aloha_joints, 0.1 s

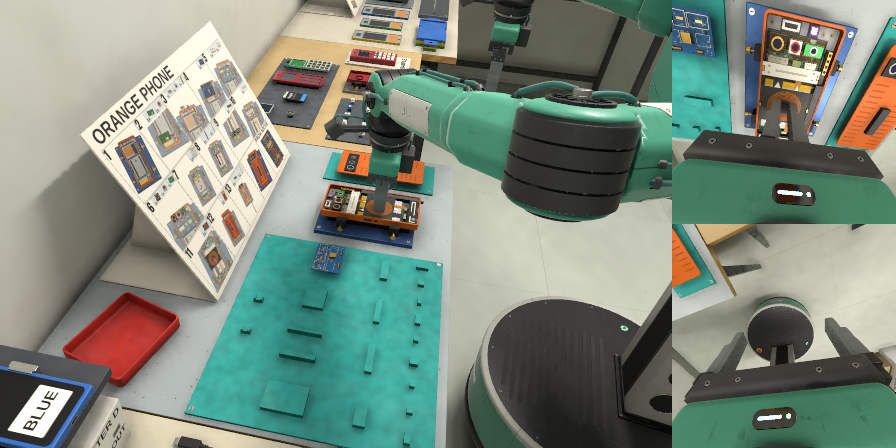R joints 91 36 -79 124 97 -99 88, 439 -105 959, 0 0 -100, 0 -100 0, 110. L joints 105 47 -117 106 96 -72 64, 570 253 846, 0 -1 -100, 16 -99 1, 11. Torso joints 537. Base. Camera 423 982 1406, 23 -73 -64, -94 -34 6
[1.841, 0.827, -2.037, 1.848, 1.675, -1.260, 1.125, 0.10, 1.597, 0.629, -1.386, 2.159, 1.698, -1.726, 1.541, 1.00, 0.537, 0.000, 0.000, 0.000]

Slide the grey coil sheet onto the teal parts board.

[1.845, 0.828, -2.035, 1.849, 1.679, -1.265, 1.123, 0.00, 1.597, 0.629, -1.386, 2.159, 1.698, -1.726, 1.541, 1.00, 0.537, 0.000, 0.000, 0.000]
